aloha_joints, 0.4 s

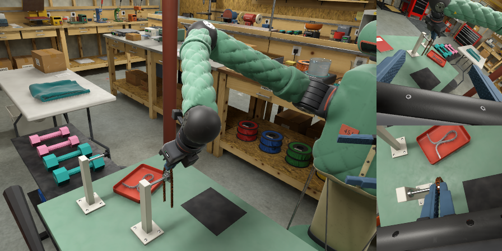R joints 124 35 -124 97 -85 101 141, 810 -289 217, 0 -55 -84, -100 0 0, 5. L joints 49 49 -30 144 59 -49 -131, 576 71 328, 55 -83 -10, -77 -55 34, 110. Torso joints 522. Camera 1206 208 665, -61 -66 -45, -75 67 3
[0.863, 0.853, -0.520, 2.521, 1.033, -0.852, -2.294, 1.00, 2.161, 0.613, -2.167, 1.697, -1.483, 1.762, 2.469, 0.04, 0.522]

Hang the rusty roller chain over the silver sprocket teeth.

[0.862, 0.854, -0.519, 2.522, 1.034, -0.852, -2.293, 1.00, 2.141, 0.589, -2.189, 1.706, -1.516, 1.770, 2.499, 0.00, 0.522]
